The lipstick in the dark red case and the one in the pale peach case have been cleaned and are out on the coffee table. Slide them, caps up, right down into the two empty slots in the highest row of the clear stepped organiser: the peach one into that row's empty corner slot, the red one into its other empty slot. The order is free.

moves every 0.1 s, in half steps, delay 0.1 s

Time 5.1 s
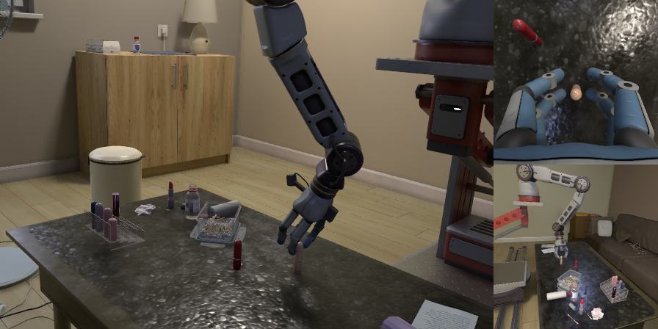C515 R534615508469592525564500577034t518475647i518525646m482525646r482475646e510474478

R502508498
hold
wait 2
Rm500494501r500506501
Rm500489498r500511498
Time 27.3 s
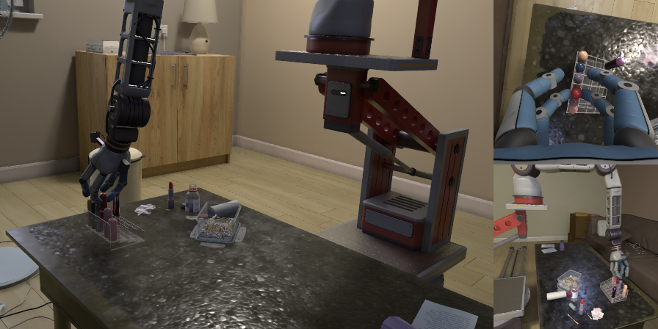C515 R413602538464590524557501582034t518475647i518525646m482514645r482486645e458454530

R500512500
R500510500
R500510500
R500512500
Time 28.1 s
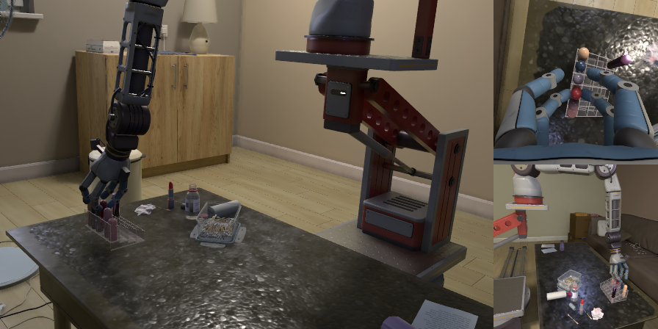C515 R413607538464590524557501582034t518475647i518525646m482514645r482486645e458458530

R500512500
R500512500
R500512500
R500510500
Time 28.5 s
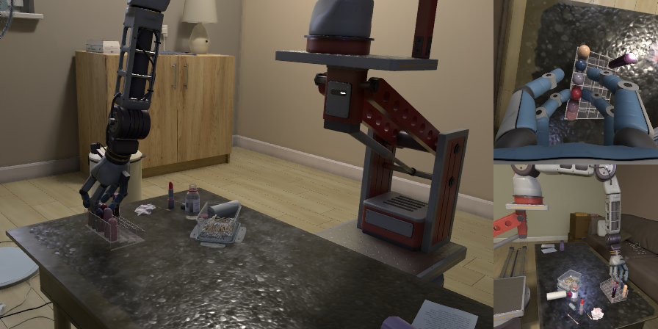C515 R413609538464590524558501582034t518475647i518525646m482514645r482486645e458461530

R500508500
R500506500
R500506500
R500506500
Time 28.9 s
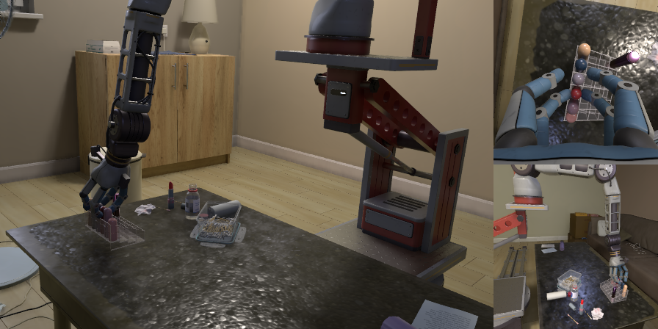C515 R413611538464590524557501582034t518475647i518525646m482514645r482486645e458463530

R500500500
hold
hold
hold
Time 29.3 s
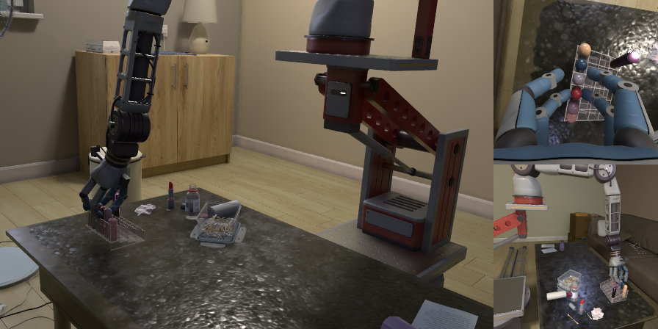C515 R413611538464590524557501582034t518475647i518525646m482515645r482486645e458463530

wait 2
Rm500501499r500499499
Rm500506499r500494499
hold
Rm500506498r500494498
Rm500507501r500492501
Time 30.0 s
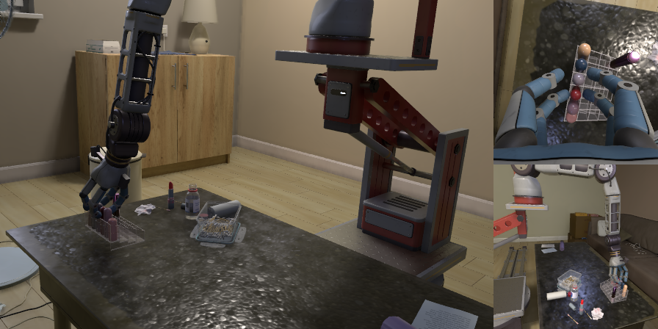C515 R413611538464590524557501582034t518475647i518525646m482519644r482481644e458463530

Rm500505502r500494502
Rm500502502r500497502
Rm500500502r500500502
hold
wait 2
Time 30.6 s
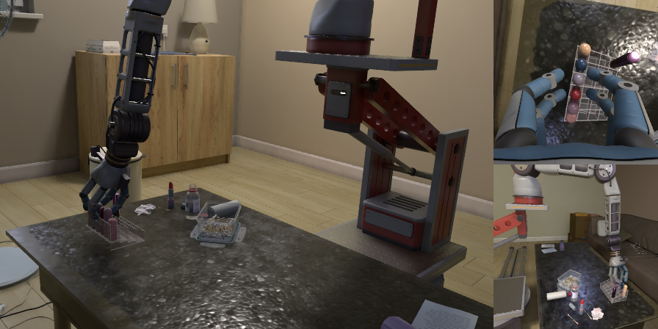C515 R413611538464590524557501582034t518475647i518525646m482525647r482475646e458463530

R500486500
R500468500
R500448498
R502440498
R509432494
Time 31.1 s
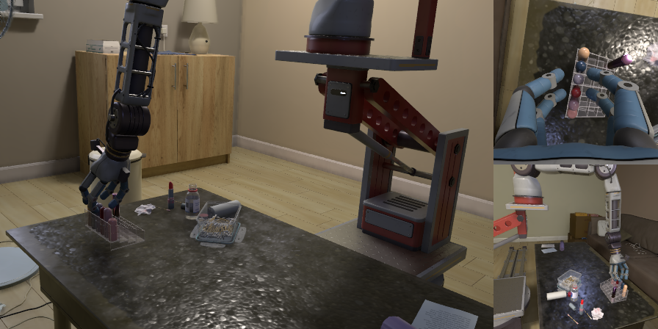C515 R413605538464590524557501582034t518475647i518525646m482524647r482476647e458457530

R516432491
R521440488
R521450488
R519462487
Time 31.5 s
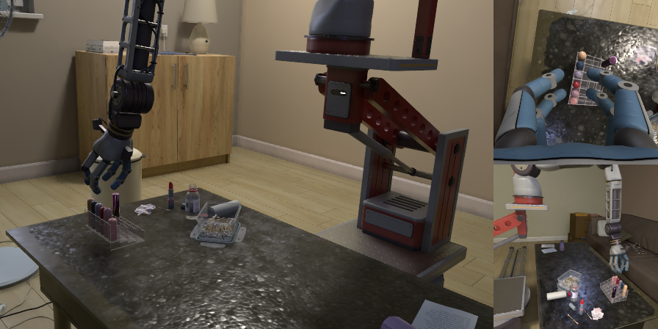C515 R415592536464590524557501582034t518475647i518525646m482524647r482476647e459444529

R514470491
R507484495
hold
hold
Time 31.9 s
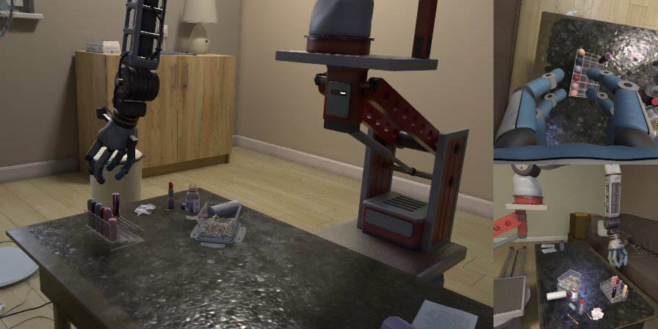C515 R418586534464590524557501582034t518475647i518525646m482524647r482476647e461437527

hold
hold
hold
hold
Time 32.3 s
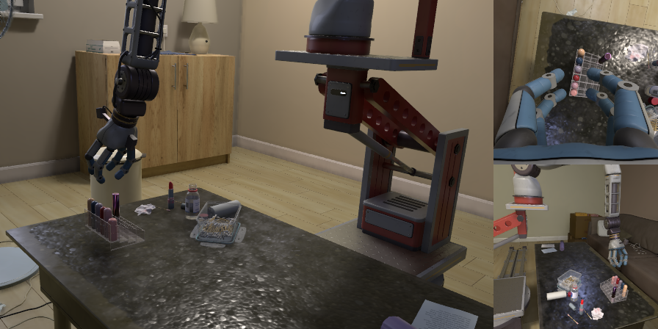C515 R418586534464590524558501582034t518475647i518525646m482524647r482476647e461437527

hold
hold
hold
hold
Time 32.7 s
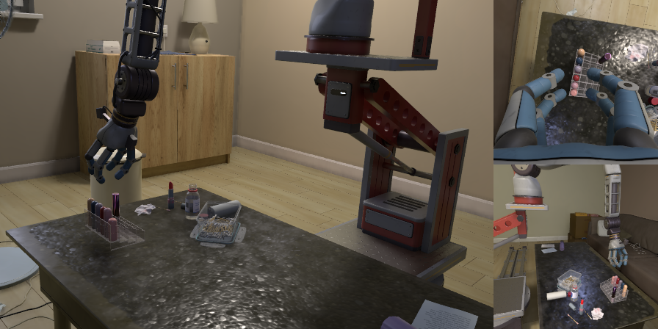C515 R418586534464590524558501582034t518475647i518525646m482524647r482476647e461437527

done
